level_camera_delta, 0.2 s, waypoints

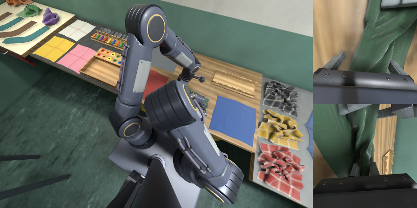R 262 618 311, 35 61 71, 27 -79 54, 20. L 174 630 395, -1 100 0, -44 -1 -90, 110. Base. Head 30 66. Camera 1463, 0 91 40, 100 0 0

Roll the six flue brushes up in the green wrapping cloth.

R503494506497500501540 L500502500501500500500 B500500500
